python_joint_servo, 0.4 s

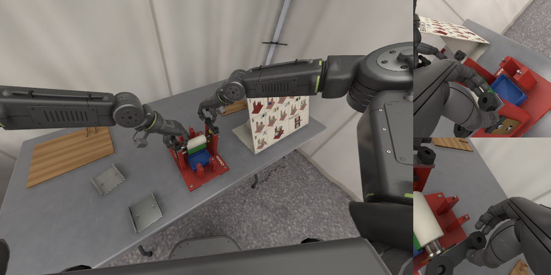R joints 110 32 -120 96 98 -33 12, 560 -51 931, -1 -1 -100, 64 77 -1, 31, tips 12 17 104, 20 61 105, 5 61 105, -8 34 52, -18 33 46. L joints 114 44 -122 119 102 -33 -7, 441 69 928, 0 2 -100, -30 95 2, 32, tips 14 -17 104, 20 -62 106, 6 -61 106, -8 -33 52, -18 -33 47. Torso joints 664. Base. Camera 131 -7 1330, 64 -6 -77, -9 -100 0
right.servo_j([1.917, 0.553, -2.097, 1.679, 1.713, -0.583, 0.205])
right.gripper.move(0.031)
right.move_thumb(0.012, 0.017, 0.104)
right.move_index(0.020, 0.061, 0.105)
right.move_middle(0.005, 0.061, 0.105)
right.move_ring(-0.008, 0.034, 0.052)
right.move_little(-0.018, 0.033, 0.046)
left.servo_j([1.995, 0.763, -2.134, 2.074, 1.781, -0.579, -0.115])
left.gripper.move(0.032)
left.move_thumb(0.014, -0.017, 0.104)
left.move_index(0.020, -0.062, 0.106)
left.move_middle(0.006, -0.061, 0.106)
left.move_ring(-0.008, -0.033, 0.052)
left.move_little(-0.018, -0.033, 0.047)
torso.move(0.664)
base.move(0.000, 0.000, 0.000)

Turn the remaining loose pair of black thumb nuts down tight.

right.servo_j([1.675, 0.555, -1.785, 1.421, 2.124, -0.919, -0.773])
right.move_thumb(0.012, 0.018, 0.104)
right.move_ring(-0.008, 0.033, 0.055)
right.move_little(-0.017, 0.032, 0.049)
left.servo_j([1.956, 0.702, -2.047, 2.295, 0.968, -1.004, 1.400])
left.gripper.move(0.031)
left.move_thumb(0.013, -0.017, 0.104)
left.move_index(0.020, -0.061, 0.106)
left.move_ring(-0.008, -0.033, 0.055)
left.move_little(-0.017, -0.033, 0.049)
base.move(0.000, 0.000, 0.001)
